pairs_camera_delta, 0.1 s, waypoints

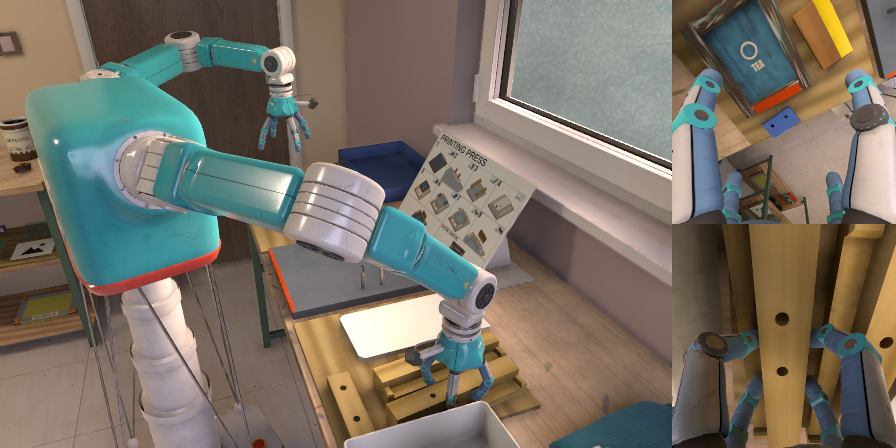R 201 279 862, 3 88 48, 34 -46 82, 52, tips 0 -32 123, 33 0 123, 0 33 123, -33 0 123. L -141 -232 1414, 3 88 48, 54 38 -75, 126, tips 0 73 123, 73 0 123, 0 -73 123, -73 0 123. Base. Camera 703, -3 -88 -48

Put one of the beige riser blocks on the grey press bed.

R: position x=+0 y=-9 z=-5 rotation rx=-0.2 ry=-0.8 rz=+0.2 grip=-19 thumb thumb_x=+0 thumb_y=+29 thumb_z=-13 index index_x=-38 index_y=+0 index_z=-20 middle middle_x=+0 middle_y=-38 middle_z=-20 ring ring_x=+37 ring_y=+0 ring_z=-20 | L: position x=-1 y=+0 z=-1 rotation rx=+0.0 ry=+0.0 rz=-0.1 | base forward=+1 left=+0 turn_left=+0.0
